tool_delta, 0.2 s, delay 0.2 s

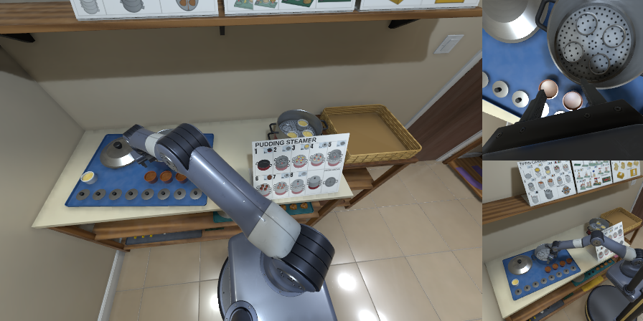R -416 687 492, -19 96 21, 74 0 67, 70. Base. Head -6 54. Camera 1592, 0 81 58, 100 0 0

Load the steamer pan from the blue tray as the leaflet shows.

R506485503501501497500 B500500500 E500500
